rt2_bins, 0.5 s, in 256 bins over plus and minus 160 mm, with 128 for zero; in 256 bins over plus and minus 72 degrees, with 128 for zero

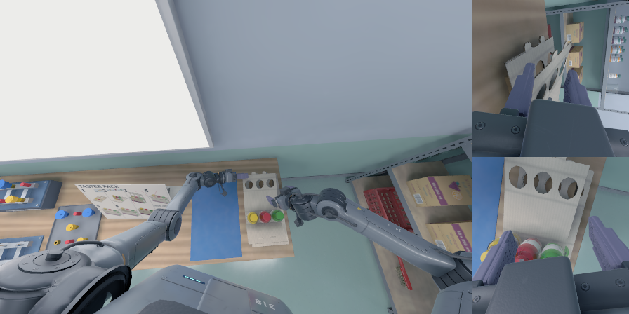R 367 -148 230, 28 25 -93, 67 -74 0, 94. L 448 29 78, 42 -84 -34, -15 -44 89, 40. Base. Head 15 69. Camera 214 15 970, 35 10 -93, 27 -96 0

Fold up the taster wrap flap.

0 128 128 128 128 128 128 0 115 125 155 115 100 119 190 128 128 128 128 128
